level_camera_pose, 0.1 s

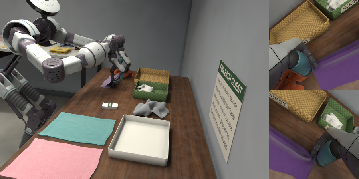R -99 547 1716, -32 95 4, 94 32 -14, 0, tips 21 52 151, 29 68 154, 6 67 153. L -65 546 1943, -31 95 5, -94 -32 14, 0, tips 15 -57 150, 26 -63 154, 6 -70 156. Base. Camera 1402, 3 33 94, 100 -9 0
R475637679468595504594532486000t500500500i500500500m500500500 L484636736469595505406468514000t500500500i500500500m500500500 B500500500

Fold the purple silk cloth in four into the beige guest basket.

R478639678466594505593535486000t504523490i500482492m501493497 L487638736465594505407465514000t510479491i503518491m501515492
